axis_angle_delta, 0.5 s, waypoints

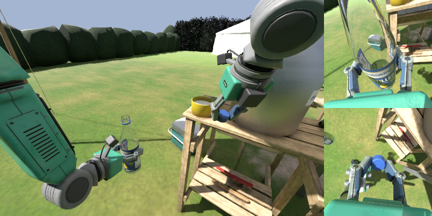R 436 -163 390, 41 0 -91, 0 -100 0, 31. L 498 109 214, 84 -46 -30, -48 -88 0, 64. Base. Head 0 27. Camera 136 0 567, 89 0 -46, 0 -100 0

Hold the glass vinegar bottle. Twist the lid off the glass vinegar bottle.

right position: -0.1 0.2 0.1; rotation: -0.22 -0.95 0.23 0.1; gripper: 2.1
left position: -0.1 0.2 0.1; rotation: 0.29 -0.70 0.65 0.1; gripper: 5.4
base: 5.1 11.5 7.3
